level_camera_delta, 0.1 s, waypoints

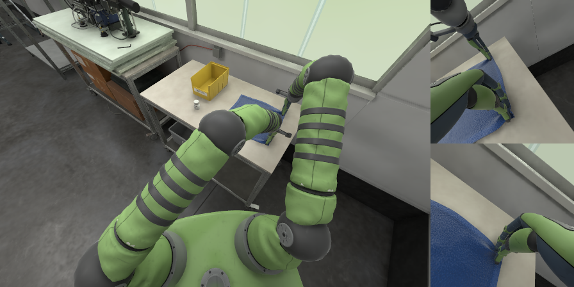R 421 722 731, -4 100 -6, 52 7 85, 6, tips 14 30 146, 24 52 145, 6 49 144. L 286 723 516, -3 100 -6, -52 -7 -85, 8, tips 14 -27 146, 23 -50 144, 6 -49 143. Camera 1520, 0 82 57, 100 0 0

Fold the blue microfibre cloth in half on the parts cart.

R500504498500500500495t501500500i499499499m500493500 L500504500500500500497t501501500i500500499m500506500
